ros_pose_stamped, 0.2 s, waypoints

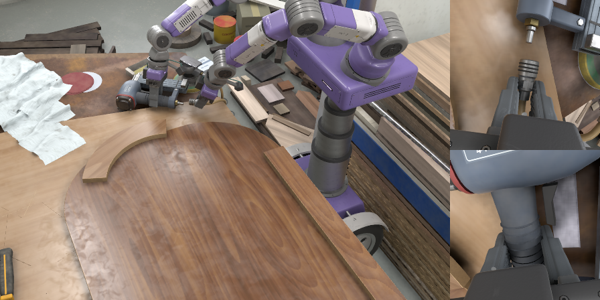R 671 -169 20, 20 19 -96, -57 -78 -27, 38. L 542 -75 42, 19 -41 -89, -56 -79 24, 18. Camera 1122 1291 1234, -32 -65 -69, -90 43 1
right_pose: {position: {x: 0.6708, y: -0.1686, z: 0.0202}, orientation: {x: -0.940, y: 0.310, z: -0.068, w: 0.123}}
right_gripper: {position: 0.0379}
left_pose: {position: {x: 0.5424, y: -0.0751, z: 0.0420}, orientation: {x: 0.933, y: -0.272, z: 0.155, w: 0.176}}
left_gripper: {position: 0.0183}

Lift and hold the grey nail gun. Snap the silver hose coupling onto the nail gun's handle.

right_pose: {position: {x: 0.6709, y: -0.1683, z: 0.0202}, orientation: {x: -0.940, y: 0.310, z: -0.068, w: 0.123}}
right_gripper: {position: 0.0000}
left_pose: {position: {x: 0.5454, y: -0.0768, z: 0.0321}, orientation: {x: 0.932, y: -0.273, z: 0.157, w: 0.176}}
left_gripper: {position: 0.0004}
